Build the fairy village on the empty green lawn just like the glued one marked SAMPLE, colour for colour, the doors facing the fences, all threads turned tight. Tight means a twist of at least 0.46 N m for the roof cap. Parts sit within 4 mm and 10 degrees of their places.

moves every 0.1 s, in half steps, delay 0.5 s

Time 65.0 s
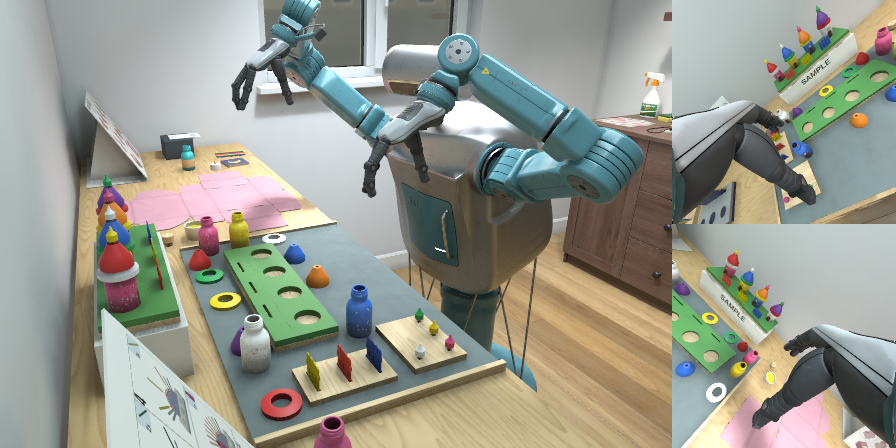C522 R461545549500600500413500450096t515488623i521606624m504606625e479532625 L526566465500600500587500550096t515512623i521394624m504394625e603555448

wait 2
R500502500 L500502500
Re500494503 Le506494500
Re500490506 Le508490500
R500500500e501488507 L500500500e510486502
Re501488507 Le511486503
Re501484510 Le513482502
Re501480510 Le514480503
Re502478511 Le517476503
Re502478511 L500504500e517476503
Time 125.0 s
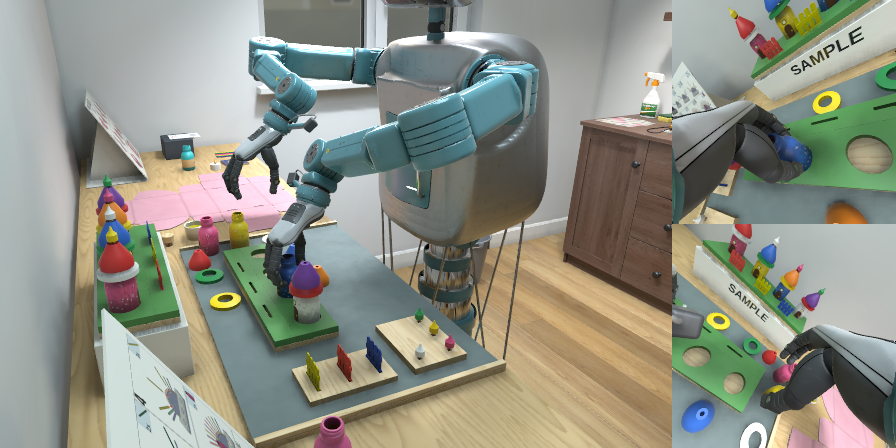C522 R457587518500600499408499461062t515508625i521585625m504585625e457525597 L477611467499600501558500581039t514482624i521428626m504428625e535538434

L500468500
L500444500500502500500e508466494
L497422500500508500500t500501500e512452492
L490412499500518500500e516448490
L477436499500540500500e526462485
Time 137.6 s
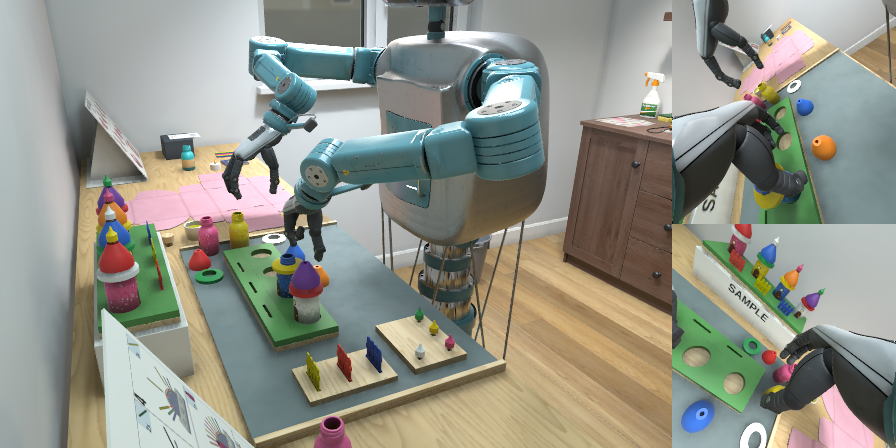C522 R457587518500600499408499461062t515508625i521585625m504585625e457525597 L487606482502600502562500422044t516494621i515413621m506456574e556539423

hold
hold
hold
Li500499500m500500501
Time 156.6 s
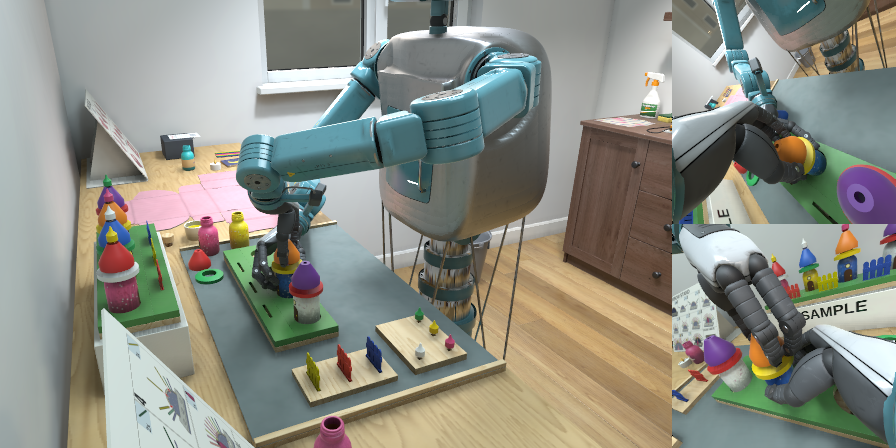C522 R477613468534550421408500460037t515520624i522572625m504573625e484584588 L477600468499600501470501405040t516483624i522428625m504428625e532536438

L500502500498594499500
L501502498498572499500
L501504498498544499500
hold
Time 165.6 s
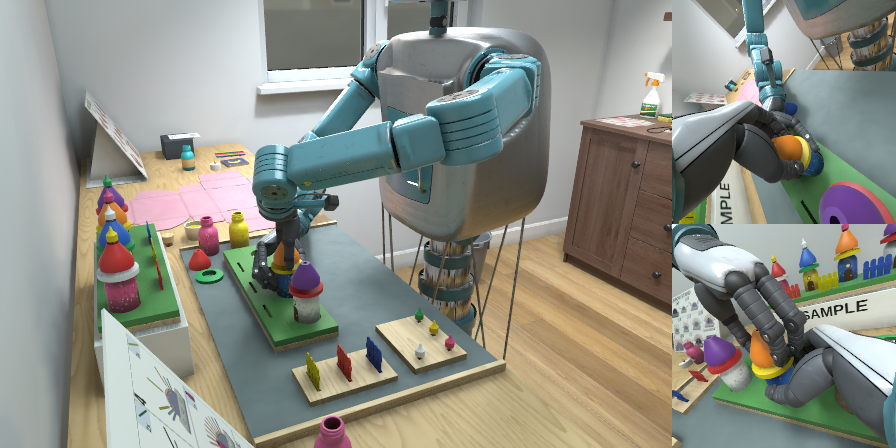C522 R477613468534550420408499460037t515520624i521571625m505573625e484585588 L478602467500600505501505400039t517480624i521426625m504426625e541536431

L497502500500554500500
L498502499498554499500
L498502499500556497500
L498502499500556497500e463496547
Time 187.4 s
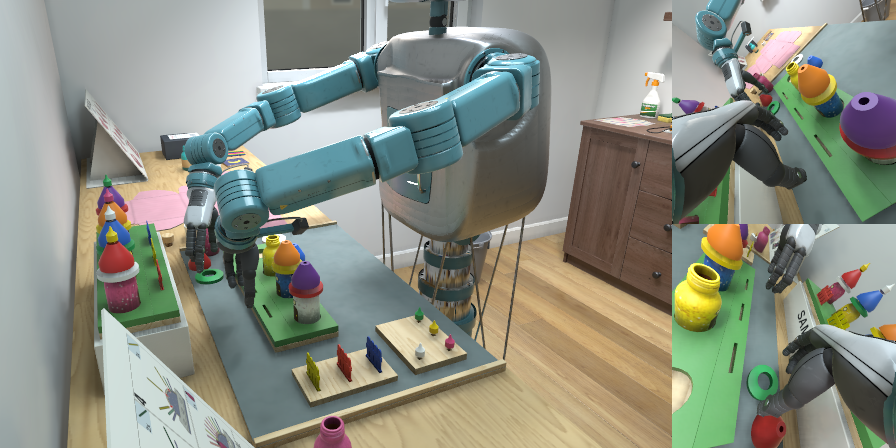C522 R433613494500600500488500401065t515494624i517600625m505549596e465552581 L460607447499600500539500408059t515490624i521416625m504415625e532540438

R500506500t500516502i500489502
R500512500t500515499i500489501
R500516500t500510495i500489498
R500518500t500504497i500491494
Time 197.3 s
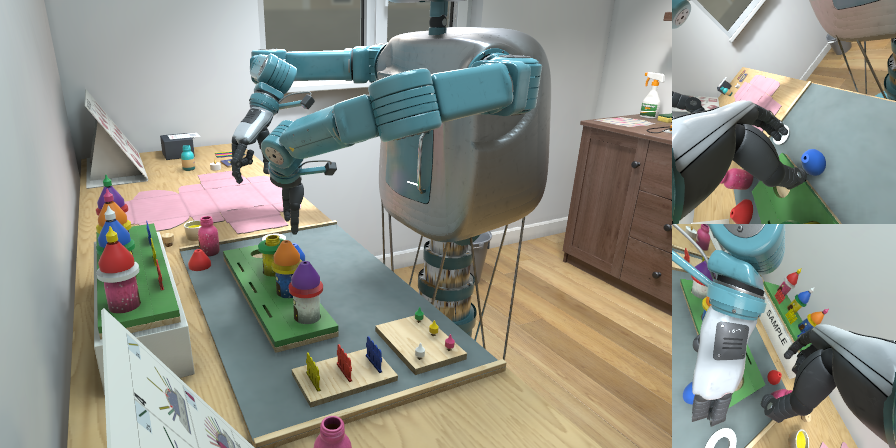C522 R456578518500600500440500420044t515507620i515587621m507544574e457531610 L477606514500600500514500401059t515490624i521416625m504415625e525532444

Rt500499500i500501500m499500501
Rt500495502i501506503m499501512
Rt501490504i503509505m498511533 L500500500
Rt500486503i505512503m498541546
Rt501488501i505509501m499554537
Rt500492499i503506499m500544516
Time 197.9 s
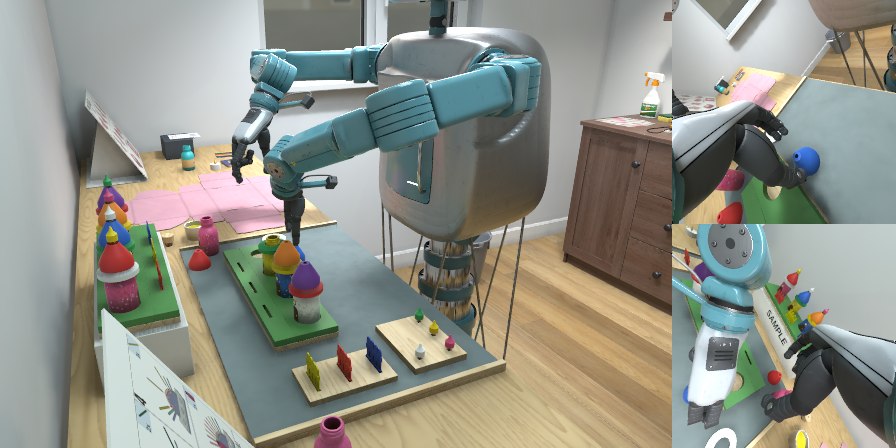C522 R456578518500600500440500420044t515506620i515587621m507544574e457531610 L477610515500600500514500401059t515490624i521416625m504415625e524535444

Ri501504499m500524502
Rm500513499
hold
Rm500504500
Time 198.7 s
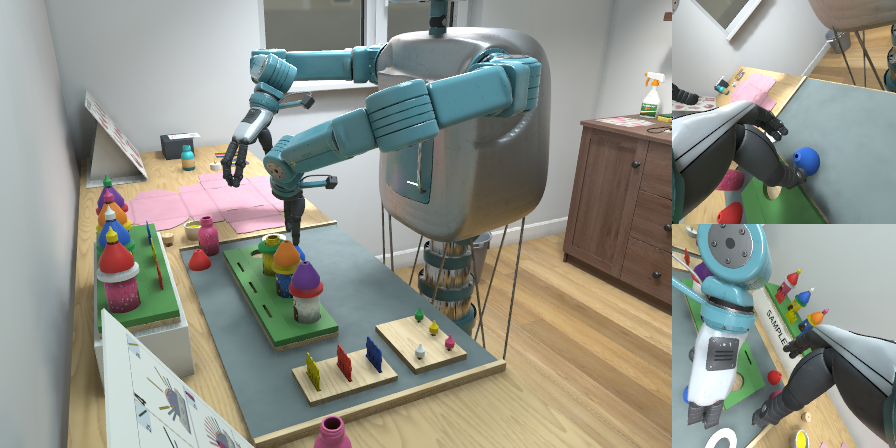C522 R456578518500600500440500420096t516488623i521603625m504604625e457531610 L477610515500600500514500401059t515490624i521416625m504415625e524535444

L500550500
L500552500
L500544500
L500532500e495514509
L500518500e495502506
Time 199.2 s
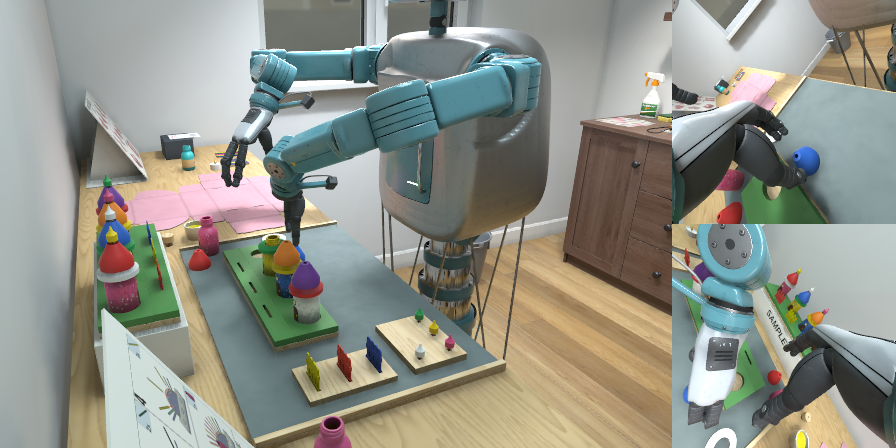C522 R456578518500600500440500420096t516488623i521604625m504607625e457531610 L477612515500600500514500401059t515490624i521416625m504415625e524537445

Le497500503
hold
hold
Lm500500501
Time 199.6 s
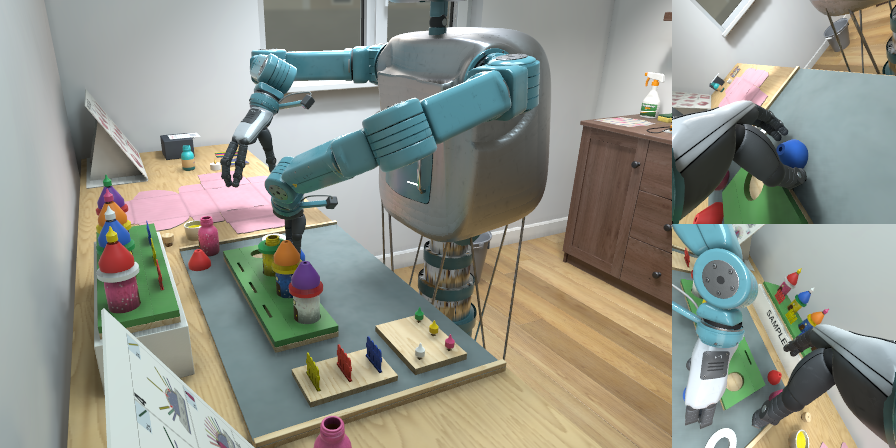C522 R456578518500600500440500420096t516488623i521604625m504607625e457531610 L477622515500600500514500401059t515490624i521416625m504415625e524543447

hold
Lt500500501
hold
hold
hold
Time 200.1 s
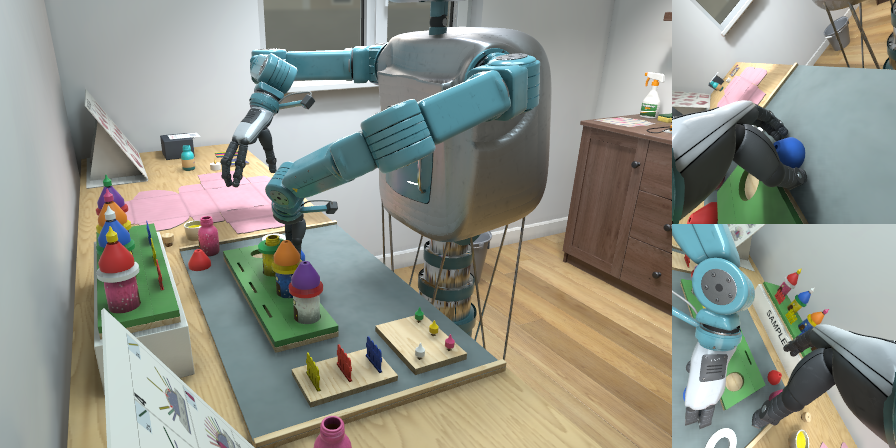C522 R457578518500600500440500420096t516488623i521604625m504607625e457531610 L477623515500600500514500401060t515491624i521416625m504416625e523542447

Lm499499500
hold
hold
Lt500501499
hold
Lm500499500
hold
hold
Lm500499501
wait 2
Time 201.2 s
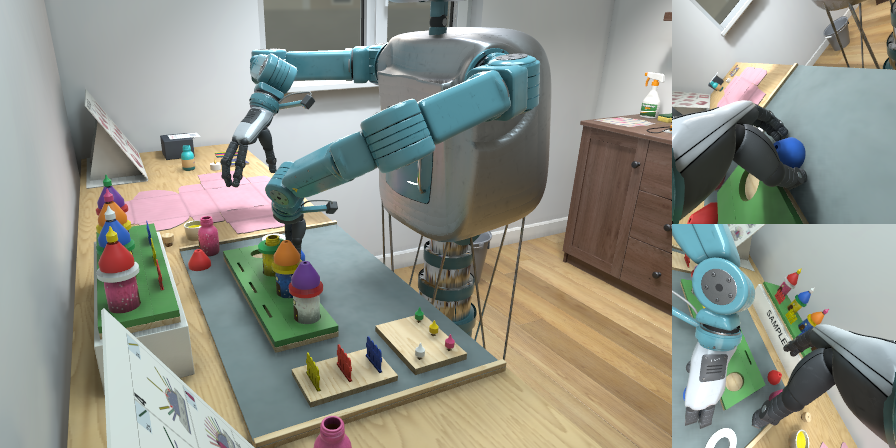C522 R457578518500600500440500420096t516488623i521604625m504607625e457531610 L477623515500600500514500401060t515491624i521416625m504416625e523543447

Lt500500501
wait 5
Lm501498500
hold
Lt499501499
hold
Lm500499500
hold
hold
hold
Lm499499501
hold
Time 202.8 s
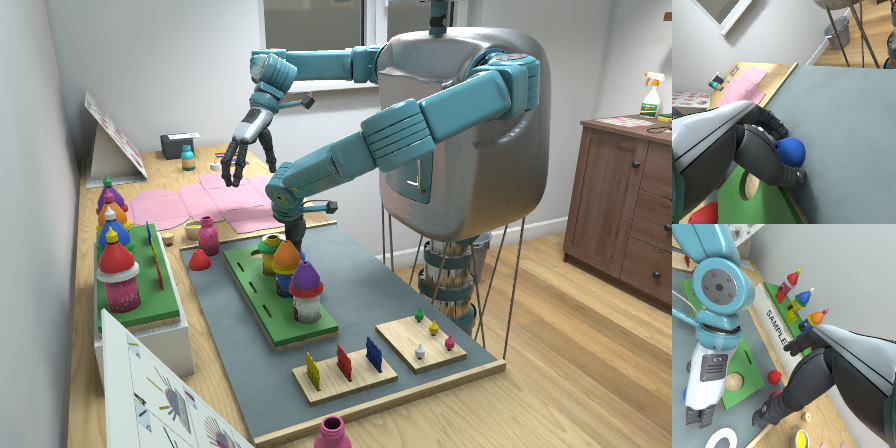C522 R457578518500600500440500420096t516488623i521604625m504607625e457531610 L477623515500600500514500401060t515491624i521416625m505415625e523542447

Lt499500501
hold
Lm500499501
hold
hold
hold
hold
hold
Lt500500499m500499500
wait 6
Lt500500501
hold
hold
hold
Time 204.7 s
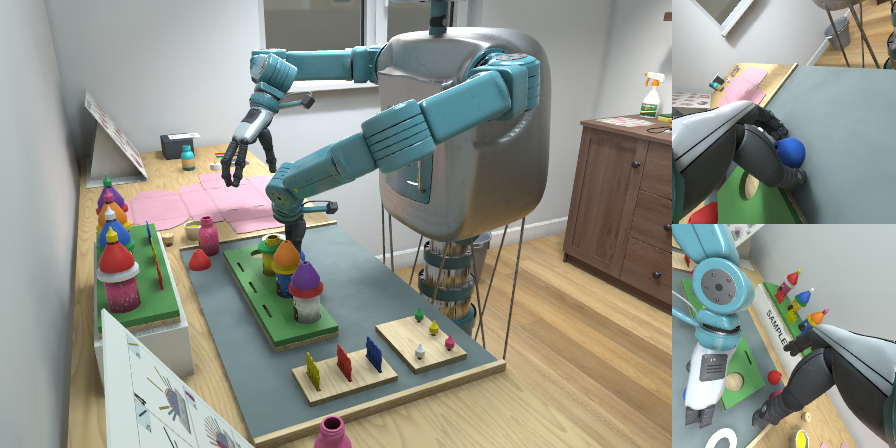C522 R457578518500600500440500420096t516488623i521604625m504607625e457531610 L477623515500600501514501401060t515491624i521416625m504415625e524543447

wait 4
Lm499500500
hold
Lt500500499
hold
hold
Lm500500501
hold
hold
Lm501500501
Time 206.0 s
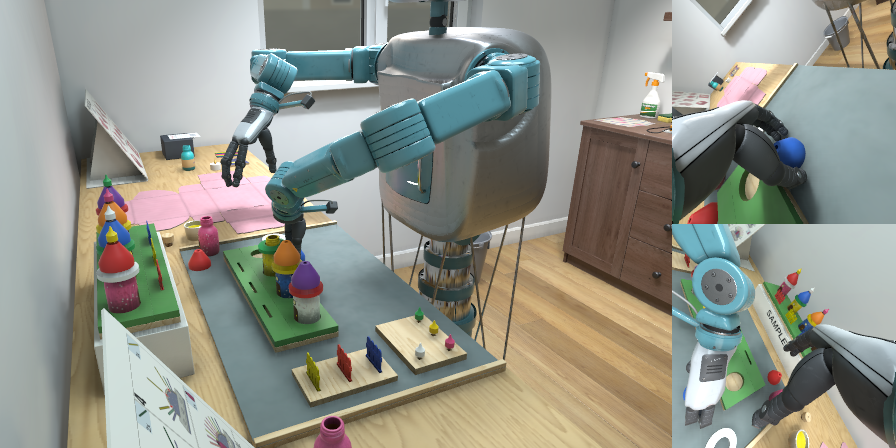C522 R457578518500600500440500420096t516488623i521604625m504607625e457531610 L477623515500600500514500401060t515491624i521416625m504415625e523542447

Lt500500501
hold
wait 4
Lm500499500
hold
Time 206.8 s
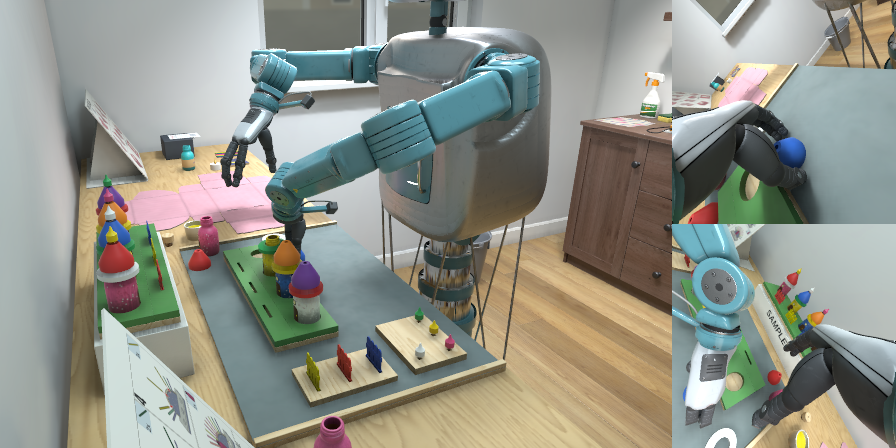C522 R457578518500600500440500420096t516488623i521604625m504607625e457531610 L477623515500600501514501401060t515491625i521416625m504416626e524543447

hold
hold
Lt500501500
Lt500501499
hold
hold
Lm499500500
hold
Lt500500501
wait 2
Lt501500500
hold
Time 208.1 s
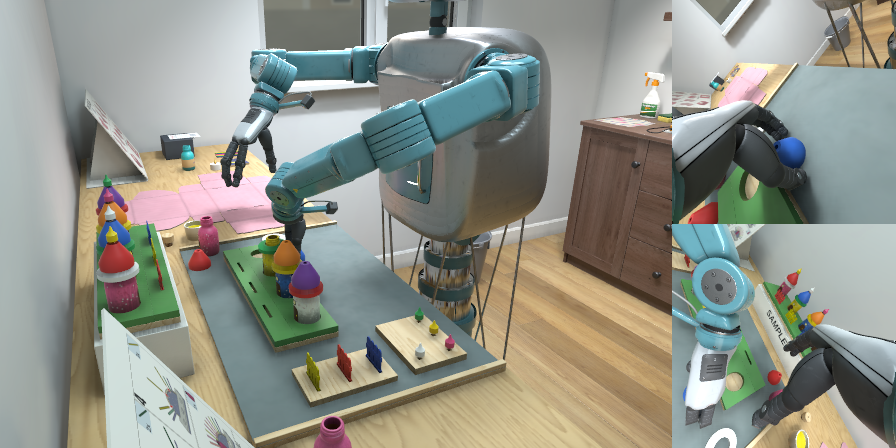C522 R457578518500600500440500420096t516488623i521604625m504607625e457531610 L477623515500600501514501401060t515491624i521416625m504416625e524543447

Lt501500500
Lm501500500
hold
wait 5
Lm500500501
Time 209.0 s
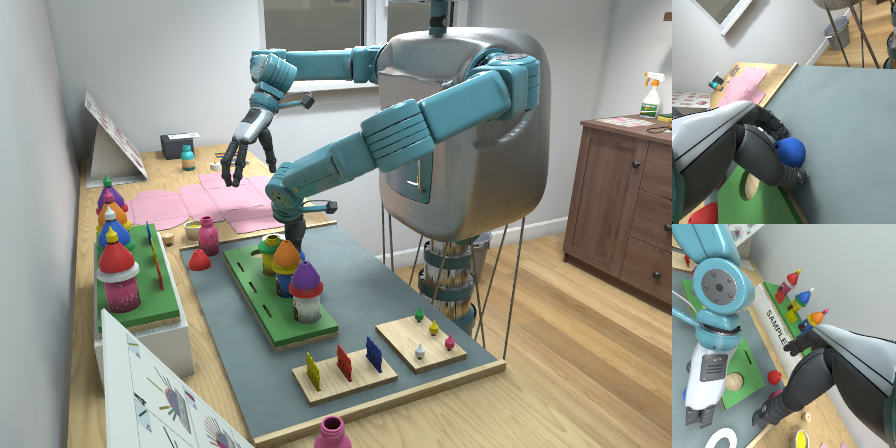C522 R456578518500600500440500420096t516488623i521604625m504607625e457531610 L477623515500600500514500401060t515491624i521416625m504415625e523542447

hold
hold
hold
hold
Lt500499500
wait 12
Lm499500500
hold
hold
hold
hold
hold
Lm501500500
hold
hold
hold
Lm500501500
hold
hold
hold
hold
hold
hold
hold
hold
hold
hold
hold
Lm500501501
hold
hold
hold
Lm500501500
hold
hold
hold
hold
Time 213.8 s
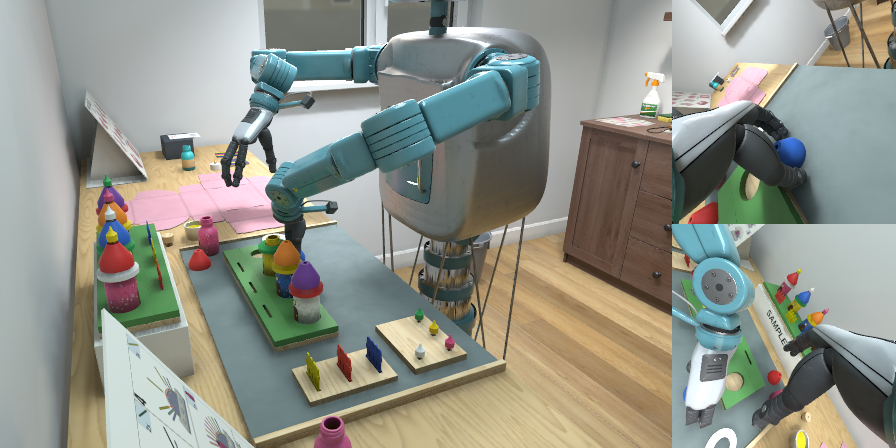C522 R456578518500600500440500420096t516488623i521604625m504607625e457531610 L477623515500600500514500401060t515491624i521416625m504416625e524543447

hold
hold
Lt501500500
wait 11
Lt500499500
Lm499500500
Lm499500500
Lm499500500
Lm501500500
hold
Lt501500500
hold
hold
hold
hold
hold
hold
hold
hold
hold
Lm499501500
hold
Lm500501501
Lm500501501
hold
hold
hold
hold
hold
hold
hold
hold
Lm500499500
Lt500500501
hold
hold
hold
hold
Li500501501m500501500
Lt500496499i500504500m500503499
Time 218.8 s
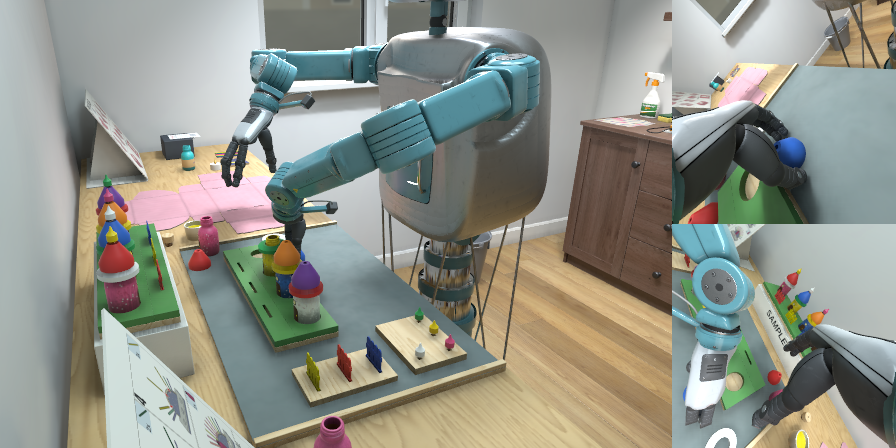C522 R457578518500600500440500420096t516488623i521604625m504607625e457531610 L477623515500600500514500401060t515491625i521416625m504416625e523542447

Lt500492499i500507500m500504499
Rt500508501i500498500m500497500 Lt501488498i500509499m500505499
Rt500514501i500492500m500492500 Lt501477496i500516498m500509499
Rt499517501i500490500m500487500 Lt502468493i500522496m500513499
Rt499509500i500491499m500487500 Lt502473493i500521495m500511498
Rt500507500i500491499m500488500 Lt502472493i499523495m501512498
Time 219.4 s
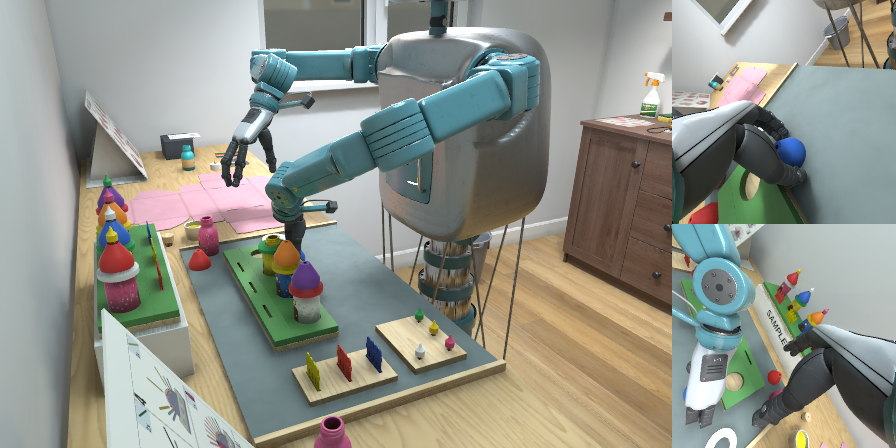C522 R457578518500600500440500420096t516488623i521604625m504607625e457531610 L477623515500600500514500401057t515490625i521418625m504417625e523542447

Rt500506500i500498500m500499500 Lt502471492
Rt501516500i500492501m500497500
Rt500501500i500497500m500496500 Lt503472492i499521495
Rt500506500i500493500 L500502497t503474493i499519495m500510497
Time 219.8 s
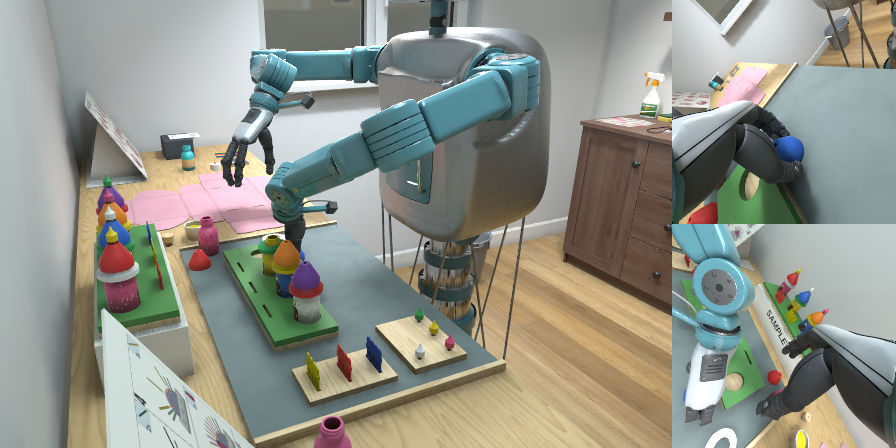C522 R456578518500600500440500420076t515503624i521594626m504596625e457531610 L477623515500600500514500401040t516480624i521425625m504424625e523543447

Rt500493500i500501500 L500478497t502476494i499518496m500509498
Rt500495500 L500448497500496500500t502478494i499517496
L498416496500484500500t501484497i500512498m501506499
R500500503498502499500 L496404489500470500500t501488498i500509498m501504499e515414476
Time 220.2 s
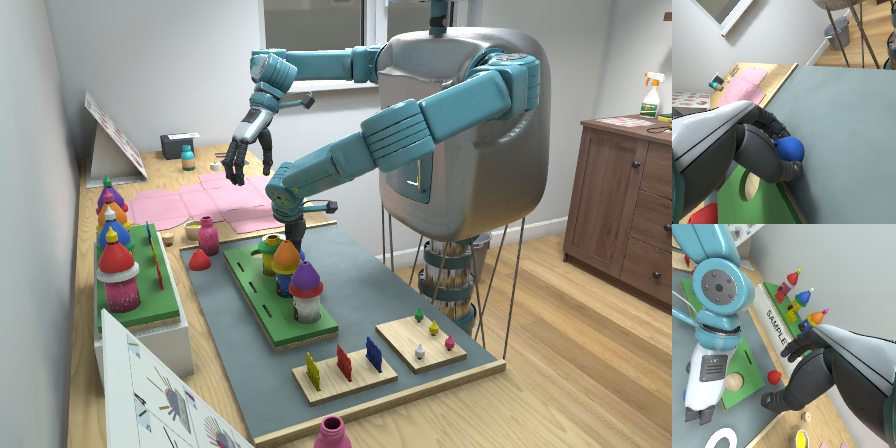C522 R457578518500600500440500420058t515515624i521586626m504589625e457531610 L477623515500600500514500401039t515480624i521426625m504425625e523543447

R494508510491508489500 L495418485500452500500
R488518521481514479500 L494446479500440500500t501485497i499511498m500505499
R486524525478516473500 L493470484501442498500t501480495i499513497m500506498e501390524
R488522524478516476500 L495484488501454498500t501476494i499515496m500508498e492400540
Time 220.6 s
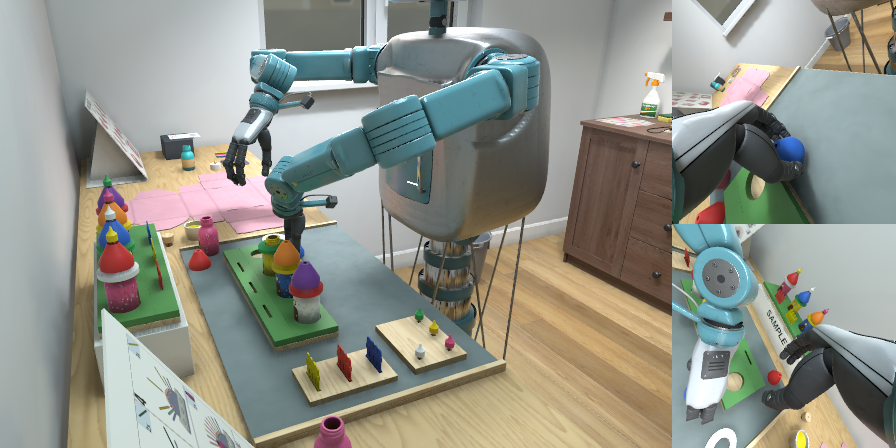C522 R456578518500600500440500420060t515510624i521585626m504585625e457531610 L477616514500600500516500401040t516481624i521426625m504425625e525536444

R488518521478514479500 L496492489498464499500t501476494i499516496e493430536
R489520519480514480500 L501496490500468497500t502474494i499518496m501510498e506486500
R489522519480514480500 L498496490501466498500e515528470
R488528521470518474500 L495492485500452500500
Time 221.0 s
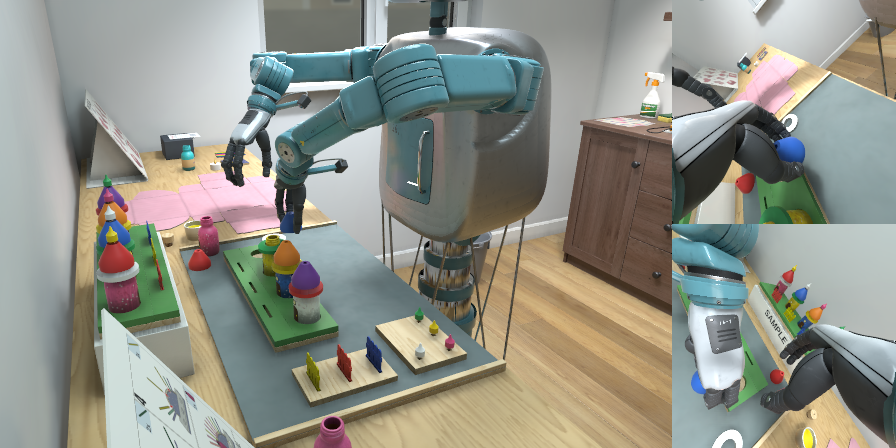C522 R455580520510599491435500424062t515509624i521585626m504585625e459536618 L476601511499600500549500413041t516482624i521427625m504425625e527514444

R488542527456526465500 L491488479499436502500t501483497i500512498m500506499
R495558506449532462500 L488486474499424502500m500506498
R511566472448530466500 L486484473502420501500t501481496i499513497m500507498e501528493
R528562440457524474500 L489486472502418501500t501480496e487514510
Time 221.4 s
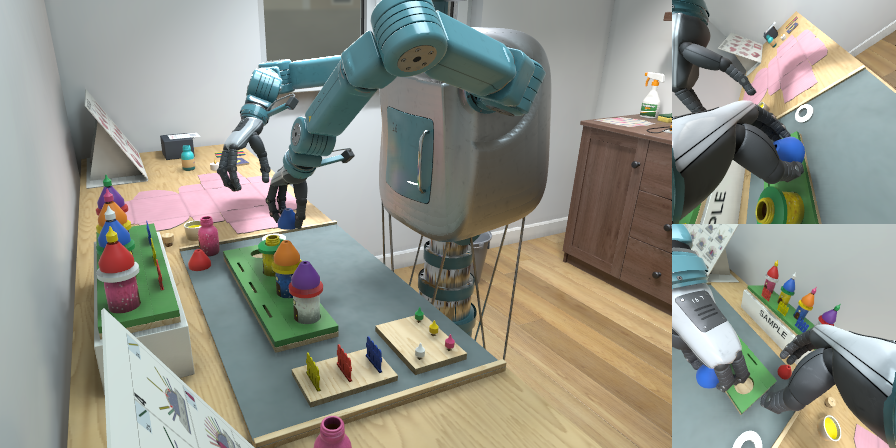C522 R453584524523594475427500431062t515509624i521585626m504585625e461542628 L475600509500600500570500429040t516481624i521427625m504426625e528509445

R536554420467518483500 L491488474500420500500e476508522
R540550410476514488500 L491488477500420500500t501481496e470504529
R541548409481514492500 L489488475498420499500e467504532
R538548412485510496500 L492488475498420499500e465502538
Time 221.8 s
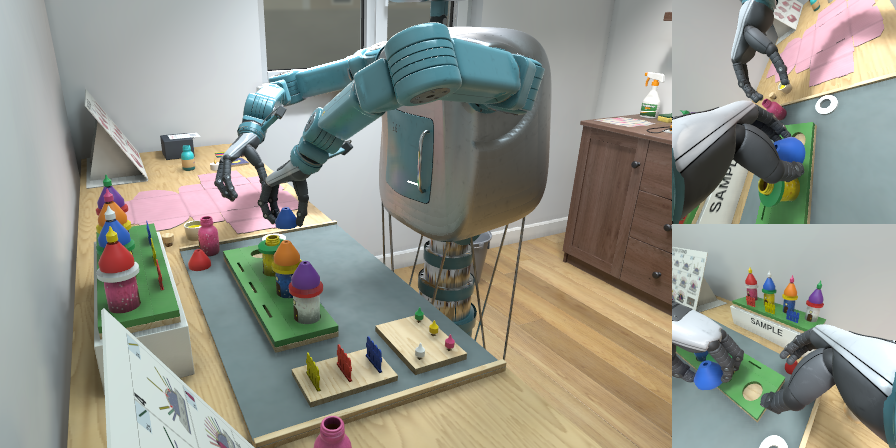C522 R452592525535574443415499447062t515509624i521586626m504585625e469556637 L473597504500600499595500468040t516482624i522427626m504426625e531518440

R534548416491506498500 L492488475498420499500e465502541
R528542430 L489488475497420500500e467498542
R523530446 L489488475498420499500e467492548
R513518469 L491490477498422499500e471498544
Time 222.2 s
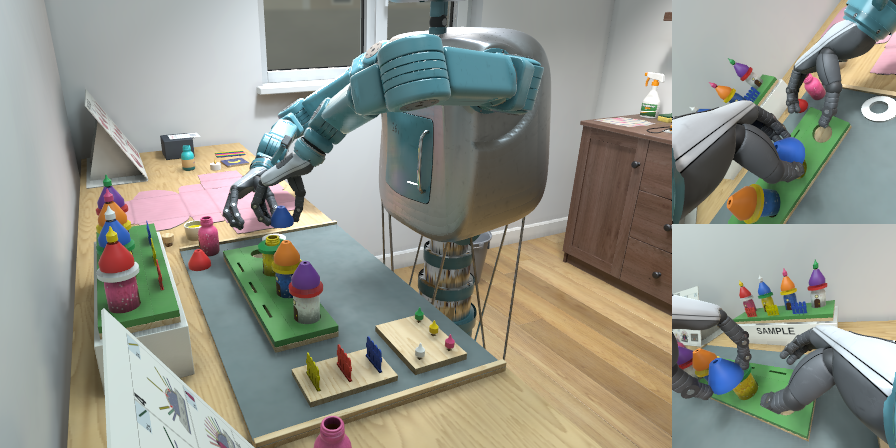C522 R460603508536555424410500457062t515509624i521586626m504585625e477577625 L471594499499600500597500525040t516482624i521427625m504426625e525520444

L493496478498428499500e476512535
R501502498 L495516485500450500500e482520524
L496534492499476502500
L500532497i500512497
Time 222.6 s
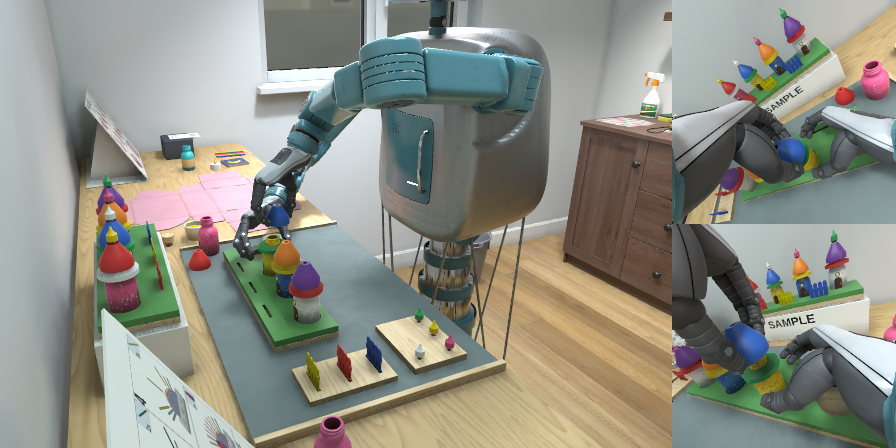C522 R466612492534550420408500460062t515509624i521586626m504585625e484588611 L469592493500600499568501574040t516482624i521427625m504426625e519519453

L500516500t500486498i500509499m501505499
hold
Lt500485497i499509498
hold
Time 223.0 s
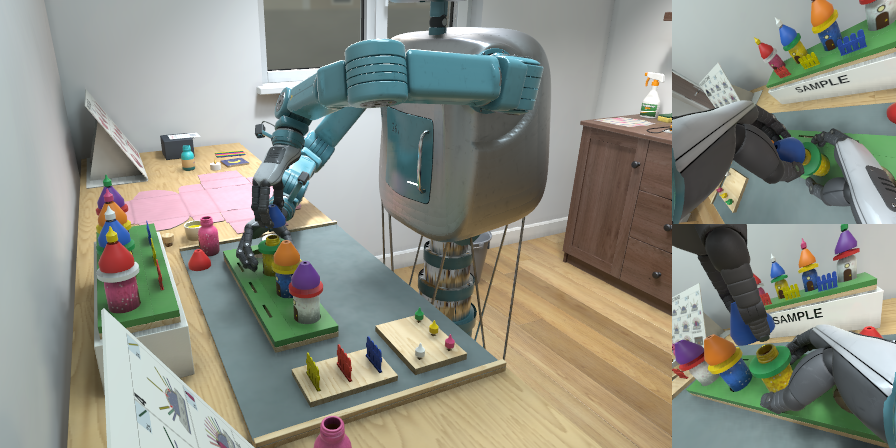C522 R467614490534550420408499461062t515509624i521586626m504585625e485589609 L468593489500600499530500595040t516482624i521427625m504426625e515523458

Rt500505500i500497500m500496500 L500500500t500486498i499508498
R498500499t500506500i500496500m500495500 L498504496498500499500
R500498497501500498500m500495500 L497506495497500497500t501484497i500510498
R500498497i500496500 L495508496t501483497
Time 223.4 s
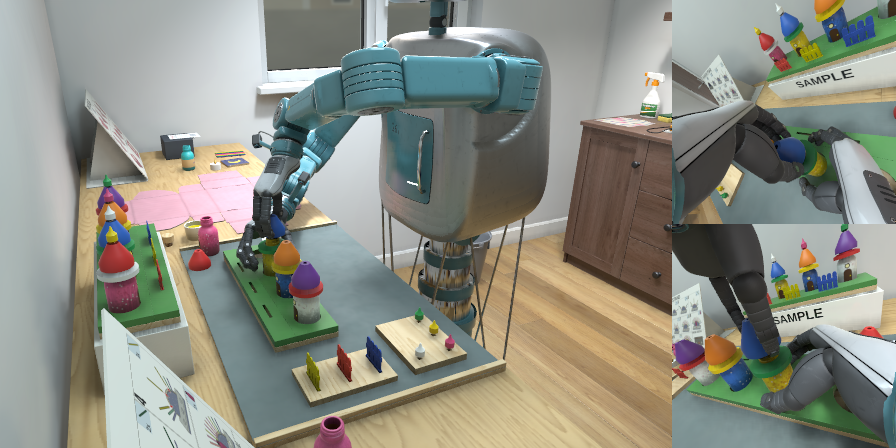C522 R468613490534550420408499461062t515509624i521586626m504585625e485589609 L468596489500600499529501596041t515482624i521427626m504426625e515524458

Rt500506500i500496500m500498500 L498506499
Rt499500500i500498500m500499500 L500506500
Rt500499500 L500506500
L500506500
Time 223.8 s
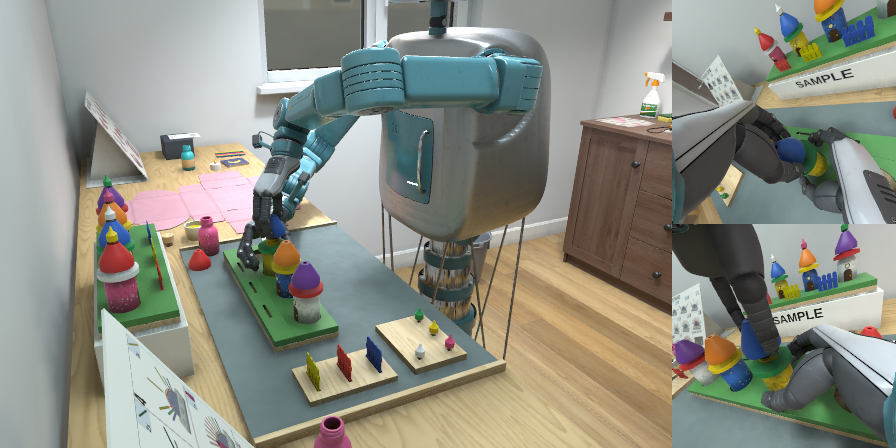C522 R467613489534550420408499461054t515513624i521583626m504582625e485588609 L468596489500600498529502596041t515482624i521427625m504426625e514524459

L500506500
L500508500
L500510500t502481496i499512498m500507498
L500500500t502477495i499514497m500508497
